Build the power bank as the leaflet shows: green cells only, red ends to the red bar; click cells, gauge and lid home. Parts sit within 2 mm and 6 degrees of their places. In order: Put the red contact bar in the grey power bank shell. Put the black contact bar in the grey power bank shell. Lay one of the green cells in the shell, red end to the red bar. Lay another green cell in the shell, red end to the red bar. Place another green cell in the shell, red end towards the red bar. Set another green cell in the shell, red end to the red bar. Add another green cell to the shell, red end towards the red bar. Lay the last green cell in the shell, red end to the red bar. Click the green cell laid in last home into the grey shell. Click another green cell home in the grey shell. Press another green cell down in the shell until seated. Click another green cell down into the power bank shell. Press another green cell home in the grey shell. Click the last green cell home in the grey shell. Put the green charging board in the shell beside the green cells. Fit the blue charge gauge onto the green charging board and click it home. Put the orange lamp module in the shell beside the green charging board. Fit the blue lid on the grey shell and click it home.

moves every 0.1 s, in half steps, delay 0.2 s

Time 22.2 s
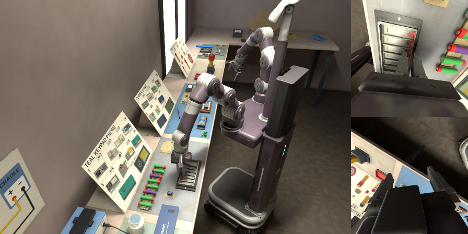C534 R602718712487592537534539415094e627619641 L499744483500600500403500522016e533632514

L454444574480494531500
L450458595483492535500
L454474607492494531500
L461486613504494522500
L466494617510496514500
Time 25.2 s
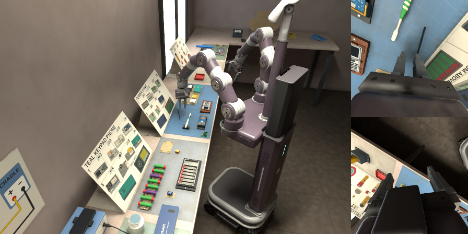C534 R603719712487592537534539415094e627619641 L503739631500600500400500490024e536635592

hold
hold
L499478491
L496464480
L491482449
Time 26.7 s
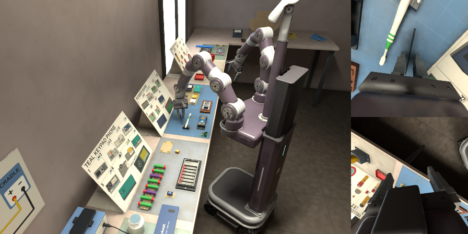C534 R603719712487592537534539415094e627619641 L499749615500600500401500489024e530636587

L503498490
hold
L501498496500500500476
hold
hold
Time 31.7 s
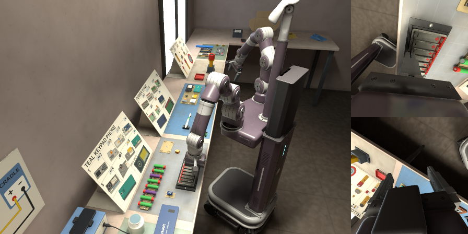C534 R602719712487592537534539415094e627619641 L517743479502600507403501523002e541631509

L500508500491500501500
L499506502494500500500
L499504504
hold
L501500503
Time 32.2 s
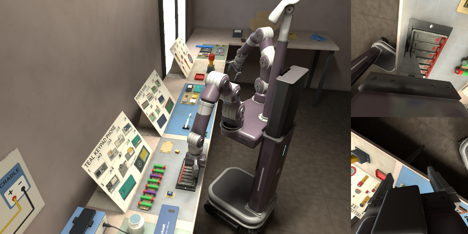C534 R602719712487592537534539415094e627619641 L516745479501600500403501523002e541631510

L502500501
hold
L502498501500500500514
hold
hold
hold
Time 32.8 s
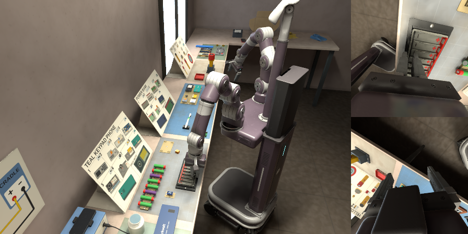C534 R602719712487592537534539415094e627619641 L517746479501600500403501523016e540631510

L500494500
L500476500499500502500
L495454496497500503540
L472440481485500508540
L446438464472500515540
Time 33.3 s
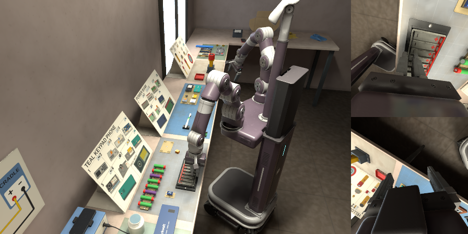C534 R602718712487592537534539415094e627619641 L516741479499600499403500523016e542628512

L424450447462500520536
L411466437459500523500
L403476434464500520500
L404484439472500515500
L404492439479498508500
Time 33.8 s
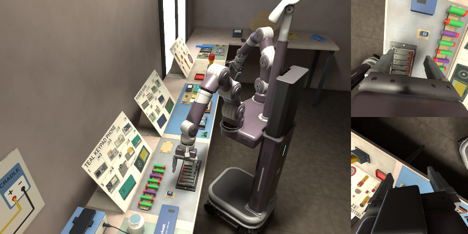C534 R603719712487592537534539415094e627619641 L496729465484594470403491524081e540626518

L407502442485498502500
L409512443490498497500
L411522443496498492500
L418528447499498491500
L425532452499498491500
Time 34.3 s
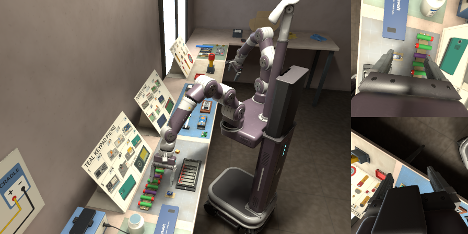C534 R602719712487592537534539415094e627619641 L473730451484590459403493524081e528637512

L442526463498498493500
L460518475497500495500
L481508488499500497500
L495504496
hold
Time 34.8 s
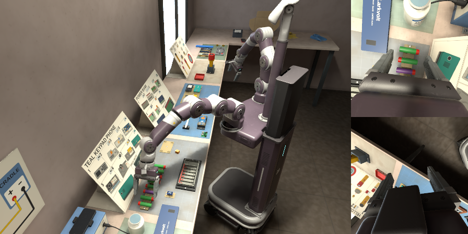C534 R602719712487592537534539415094e627619641 L457737441492591459402501522081e513660505

hold
hold
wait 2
L503498503
hold
hold
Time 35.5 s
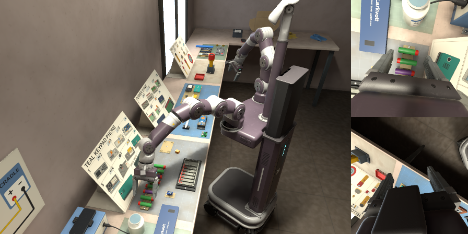C534 R602719712487592537534539415094e627619641 L457737441491591459402500522081e513660505

L502496501
hold
L503508497
L503526490499502502500
L502540486
L501540484
L500528487
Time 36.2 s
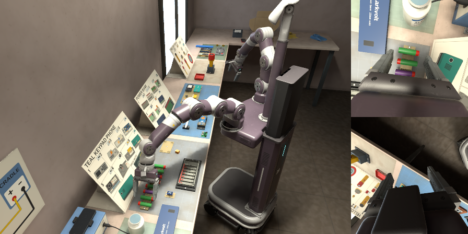C534 R602719712487592537534539415094e627619641 L457741440490591459403500523081e513663503

hold
hold
hold
hold
L500498500500500500460
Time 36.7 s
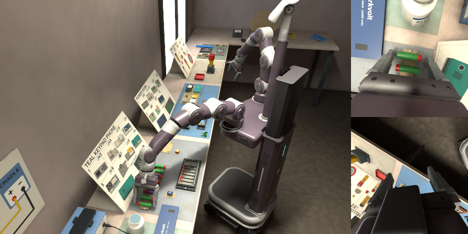C534 R602719712487592537534539415094e627619641 L457746438490590459403500523081e512667502

L500498500500500500460
L502498501500500500460
hold
L502496501500500500460
L502498501500500500490
